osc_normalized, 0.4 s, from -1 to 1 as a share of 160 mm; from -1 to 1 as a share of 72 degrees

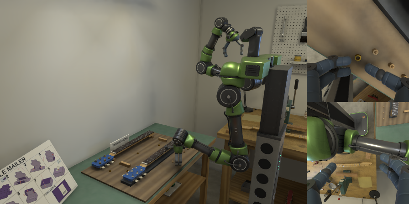R 222 -274 1547, -17 4 -98, 99 0 -17, 90, tips 0 -54 146, 12 53 147, -12 53 147. L 366 223 889, 4 -6 -100, 59 -81 7, 24, tips 0 21 129, 12 -20 130, -12 -19 130. Base. Camera -280 1441 1672, 54 -79 -27, -82 -57 1

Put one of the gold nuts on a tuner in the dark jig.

[0.000, 0.000, 0.000, 0.000, 0.000, 0.000, -0.43, 0.000, 0.000, 0.000, 0.000, 0.000, 0.000, 0.000, 0.000, 0.000, 0.007, 0.005, -0.044, 0.001, 0.001, -0.007, 0.63, 0.000, 0.000, 0.000, 0.000, 0.000, 0.000, 0.000, 0.000, 0.000, 0.000, 0.000, 0.000]
